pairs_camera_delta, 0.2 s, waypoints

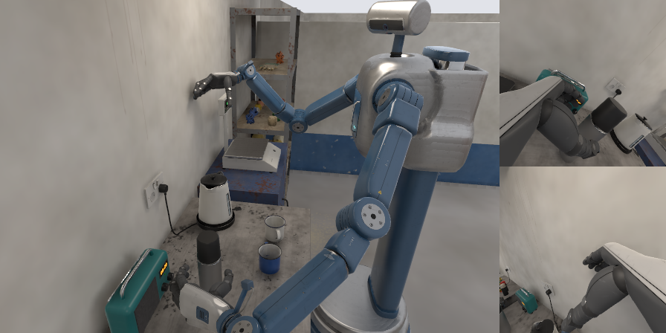R -171 -325 1472, -17 88 -44, -93 -29 -21, 136, tips 21 -16 175, 30 148 177, 6 149 178, -18 150 173, -40 147 146. L -128 314 911, 0 -18 98, 100 5 1, 103, tips 21 -4 176, 30 -129 178, 6 -129 178, -18 -130 172, -38 -126 155. Camera 869, 0 -90 -44

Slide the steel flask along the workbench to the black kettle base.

R: position x=-1 y=+1 z=+0 rotation rx=-0.1 ry=+0.0 rz=+0.0 | L: position x=-1 y=+0 z=+3 rotation rx=+0.6 ry=+0.1 rz=-0.1 grip=+1 thumb thumb_x=+0 thumb_y=+0 thumb_z=+0 index index_x=+0 index_y=+0 index_z=+1 middle middle_x=+0 middle_y=+0 middle_z=+0 ring ring_x=+0 ring_y=+0 ring_z=+0 little little_x=-1 little_y=-5 little_z=-2
